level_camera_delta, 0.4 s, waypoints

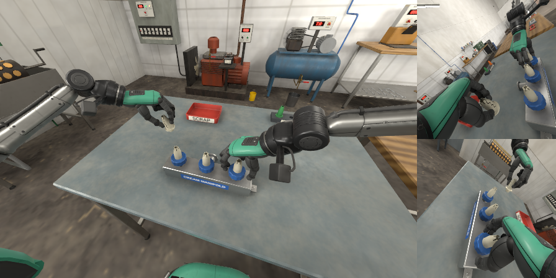R 80 352 236, 1 100 0, -84 1 54, 57, tips 15 11 125, 24 83 126, 7 83 126, -10 40 66, -22 40 59. L -146 274 380, 35 93 11, -88 36 -30, 17, tips 15 -29 125, 23 -61 125, 6 -61 125, -10 -43 56, -22 -42 51. Base. Head 7 35. Camera 431, -1 68 73, 100 2 0

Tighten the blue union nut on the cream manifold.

R502501502499423500501t500500500i501500500m500500500r500500500l501500499 L500500500500500500485t500490497i499506498m501502499r500500500l501500500 B500500500
